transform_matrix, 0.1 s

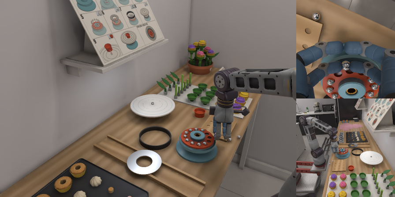R 587 -169 65, 0 -1 -100, -40 92 -1, 0, tips 19 -10 128, 18 6 128, -18 14 130, -18 -14 130. Camera 412 624 652, 48 -74 -47, -84 -54 -2
matrix: -0.916 -0.400 -0.005 0.587 -0.400 0.916 -0.009 -0.169 0.008 -0.006 -1.000 0.065; gripper: 0.000; thumb: 0.019 -0.010 0.128; index: 0.018 0.006 0.128; middle: -0.018 0.014 0.130; ring: -0.018 -0.014 0.130

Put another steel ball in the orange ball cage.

matrix: -0.883 -0.470 -0.002 0.600 -0.470 0.883 0.005 -0.135 0.000 0.005 -1.000 0.067; index: 0.018 0.005 0.127; middle: -0.018 0.007 0.127; ring: -0.018 -0.007 0.127
